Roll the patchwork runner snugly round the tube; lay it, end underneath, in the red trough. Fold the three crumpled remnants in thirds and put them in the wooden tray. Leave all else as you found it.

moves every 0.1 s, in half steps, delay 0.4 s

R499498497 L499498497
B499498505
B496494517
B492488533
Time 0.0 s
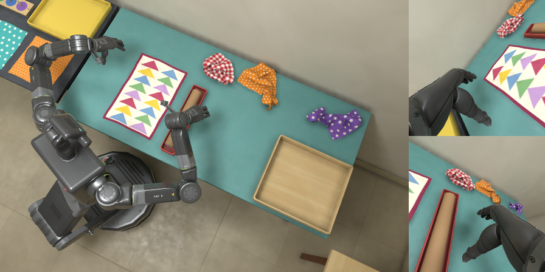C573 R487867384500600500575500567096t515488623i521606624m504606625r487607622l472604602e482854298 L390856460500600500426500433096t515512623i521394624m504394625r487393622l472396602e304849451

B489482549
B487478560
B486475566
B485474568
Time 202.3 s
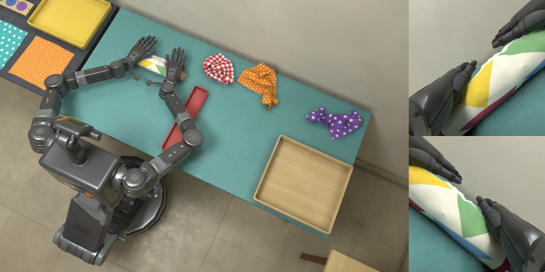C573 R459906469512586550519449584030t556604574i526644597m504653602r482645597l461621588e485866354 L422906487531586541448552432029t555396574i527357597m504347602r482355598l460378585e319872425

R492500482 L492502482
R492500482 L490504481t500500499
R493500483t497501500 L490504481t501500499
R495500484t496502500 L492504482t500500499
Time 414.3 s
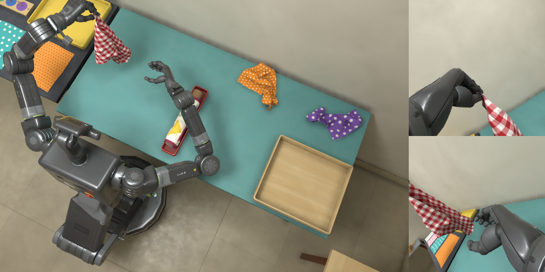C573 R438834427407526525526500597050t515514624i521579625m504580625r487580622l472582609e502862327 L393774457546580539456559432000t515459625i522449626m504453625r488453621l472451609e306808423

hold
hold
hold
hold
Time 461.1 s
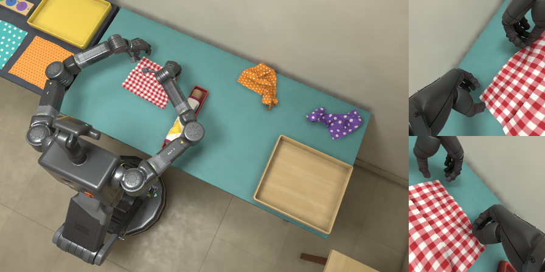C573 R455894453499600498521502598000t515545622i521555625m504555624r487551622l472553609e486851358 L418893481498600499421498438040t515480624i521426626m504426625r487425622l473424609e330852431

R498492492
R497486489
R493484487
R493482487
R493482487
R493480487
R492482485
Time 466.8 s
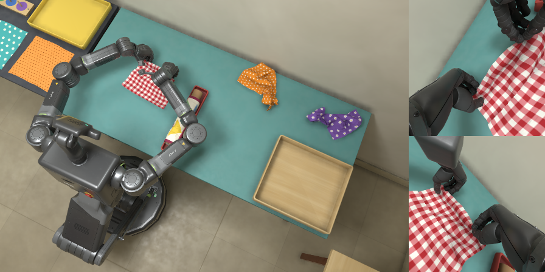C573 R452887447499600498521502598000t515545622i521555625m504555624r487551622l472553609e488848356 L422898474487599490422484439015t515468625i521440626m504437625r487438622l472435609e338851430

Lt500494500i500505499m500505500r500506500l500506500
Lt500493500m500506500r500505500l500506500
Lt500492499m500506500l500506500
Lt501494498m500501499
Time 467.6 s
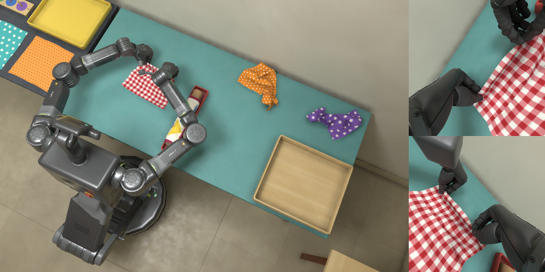C573 R452887447499600498521502598000t515545622i521555625m504555624r487551622l472553609e488848356 L423898474489599491422486439000t514461626i522449626m504450626r487452622l472449610e338852430

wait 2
L496492495501500498500
R498496495 L495488493
L490482488504498497500
R498496492 L490476485504498497500
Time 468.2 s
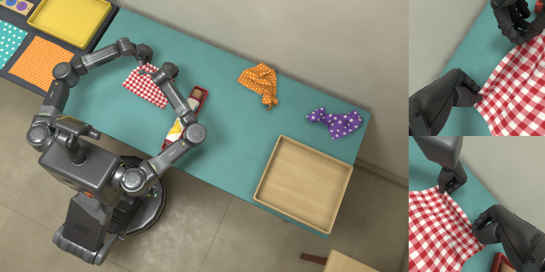C573 R452887447499600498521502598000t515545622i521555625m504555624r487551622l472553609e488848356 L423898474489599491422486439000t514461625i521449626m503450625r487453622l472451609e338852430

R498496492501502498500 L487474482503498495500
R498496492 L487474482503498495500e473488504
R498498492 L487476482
R497498489 L489476483504500497500
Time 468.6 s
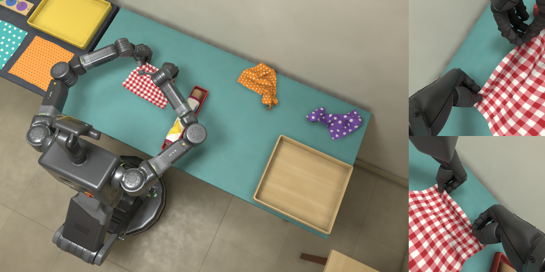C573 R452887447499600498521502598000t515545622i521555625m504555624r487551622l472553609e488848356 L422896472490599493422488438000t514461625i521449626m503450625r487453622l472451609e336851431

R496498486502502501500 L487478482503500495500
R494496486 L485480481503500495500
R493496483e506494492 L483482477503498495500
R490496481503500499500 L484486475505500496500
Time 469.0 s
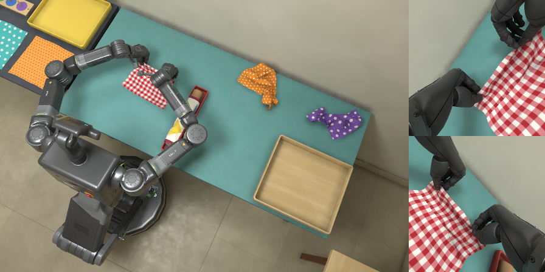C573 R452887445500600498522502598000t515545622i521555625m504555624r487551622l472553609e489848355 L419891469493600494423491437000t514461625i521449626m503450625r487453622l472451609e330849432

R491496479 L482488474505500496500
R489498478503500499500 L484492475
R490500476503500499500 L484494475502500496500
R488500476 L482496474503500495500
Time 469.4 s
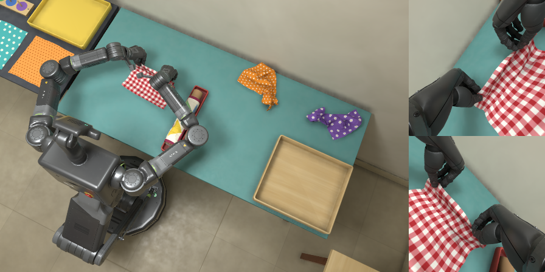C573 R451886443500600499523501597000t515545622i521555625m504555624r487551622l472553609e490848354 L417888465496600497423495437000t514461625i521449626m503450625r487453622l472451609e325849432

R488502476503500499500 L482498474503500495500
R485502476505500498500 L482500474505500496500
R488506476505500498500 L484504475505500496500
R486506475505500498500 L484506475505500496500
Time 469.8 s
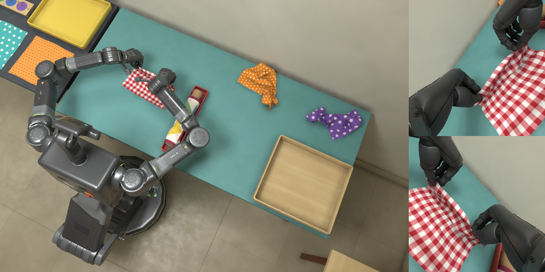C573 R449887439500600502523498597000t515546622i521554625m504555624r487551622l472553609e492848352 L414887461499600499422499437000t514460625i521449626m503450625r487453622l472451609e319849431

R486508475504500500500 L484510475503500495500
R486510475504500500500 L484510475504500493500
R487512477505500498500 L484512475504500493500
R487512477505500498500 L485512476505500496500
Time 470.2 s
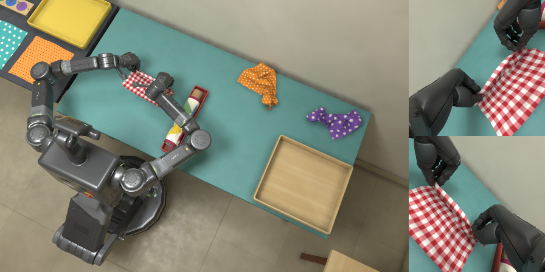C573 R447888434501600505523495597000t515546622i521554625m504555624r487551622l472553609e493849349 L411887456502600502423503437000t514460625i521449626m503450625r487453622l472451609e313851431

R487514477505500498500 L485514478505500496500
R489516478506500497500 L486516479506500494500
R490516481508500498500 L486520479506500494500
R490516481507500499500e506508489 L488518480504500493500e479510493
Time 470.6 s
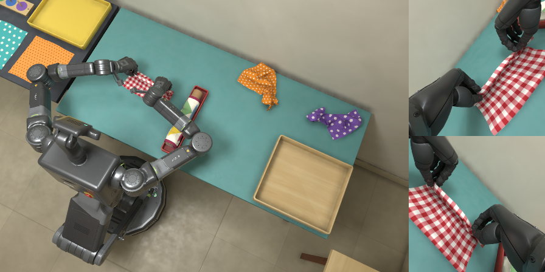C573 R444890430502600508523491597000t515546622i521554625m504555624r487551622l472553609e495852347 L408890452507600505423508437000t514460625i521449626m503450625r487453622l472451609e308853429

R492514482507500499500 L489518483503500495500
R491512484505500498500 L490514485505500496500
R493510487505500498500 L491510486
R494506490 L494508490
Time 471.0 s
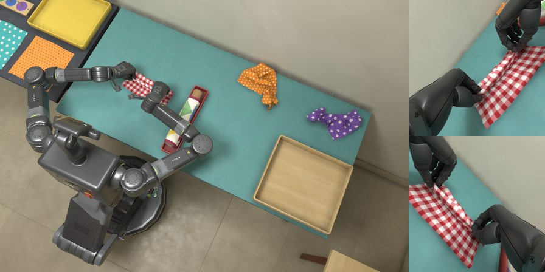C573 R442893426503599513522487597000t515546622i521554625m504555624r487551622l472553609e495855345 L405894448510599509423514437000t514460625i521449626m503450625r487453622l472451609e303857428

L498504495501500498500
R499500497
hold
L498496499
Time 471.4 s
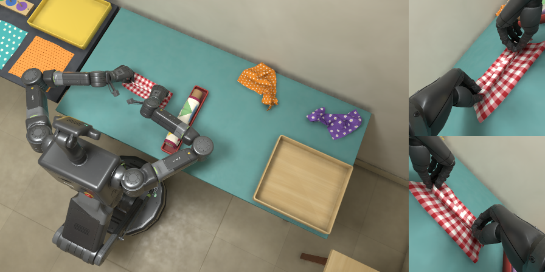C573 R440896424504598517522483596000t515546622i521554625m504555624r487551622l472553609e496856343 L404897445513599511424517438000t514460625i521449626m503450625r487453622l472451609e300858426

hold
hold
hold
R499498497t501503499 L499498497499500502500t502485496i499509497m501503499r500499500
R498498495497500501500t500498500i500500499m500501500r500503500l500503500 L496498495498500504500t502490497i500505498m501501499r500497500l500498500
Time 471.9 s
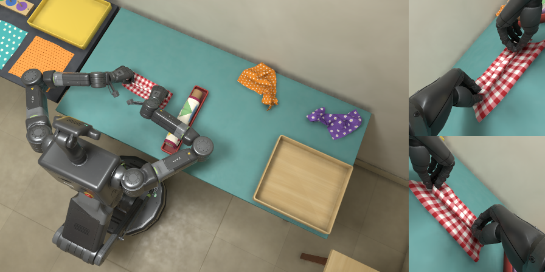C573 R440896423504598517522483596000t515546622i521554625m504555624r487551622l472553609e496857343 L404897445514598511424518438000t514460625i521449626m503450625r487453622l472451609e299859426

R499498493495500502500t500489502i500506501m500505501r500508500l498509500 L494498494497502505500t501502499i500495500m501493500r500492500l501494500
R500498491492500502500i500504501m500503501l500507500 L492498494494502506500t501499499i500499499m500498500r500495500l499495500
R498498490490500502500t500487502i500508501m500507501r500509500l500508500 L492496494494500506500t501505499i499493499m500493500r500492500l500492500
R499498488490498502500t500495501i500503500m500502500r500504500l501503500 L492498494494500506500t501502499i499497499m500498500r500497500l500496500
R498498490493498501500t500493500i500507500m500507500r500507500l500507500 L491498491494500506500t500507500i500492500m500493500r500493500l501492500
R498498490493500501500t500499500i500501500m500502500r500502500l500502500 L490498493494500508500t500503500i500497500m500497500r500497500l500496500
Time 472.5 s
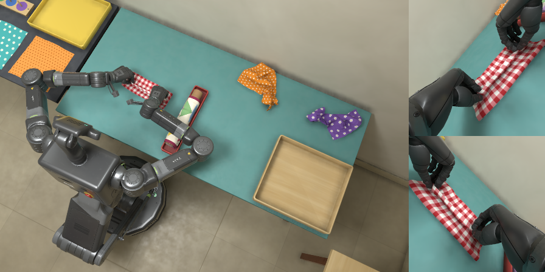C573 R440896423503599515522484596000t515542623i521556625m504557625r487554622l472557609e496857343 L403897445512599510423515438000t514460625i522447626m504448625r487449622l472448609e299858426

R498496490493500501500t500494500i500506500m500506500r500506500l500507500 L492496494496500507500t500508500i500493500m500493500r500492500l500493500
R498496492492500502500t500498500i500502500m500502500r500502500l500502500 L494496494497500505500t500503500i500498500m500498500r500497500l500497500
R499498493t500493500i500507500m500507500r500507500l500507500 L497498494497500505500t500507500i500494500m500493500r500493500l500493500
R498498495497500501500t500489500i500510500m500510500r500511500l500510500 L498498495t500511500i500490500m500489500r500490500l501490500
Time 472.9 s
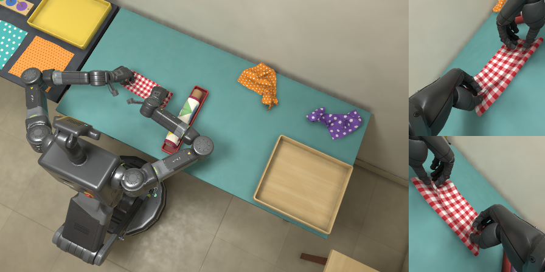C573 R440897421502600509522491597017t515531624i521563626m504562625r487563622l472565609e496855343 L401897444507600506423510437006t515464624i521442625m504442625r487442622l472441609e299857426

R500498496m500509500 Lt500514500i500487500m500486500r500486500l500488500
Ll500490500
Ri500502500m500502500 L498498499
Lm500499500
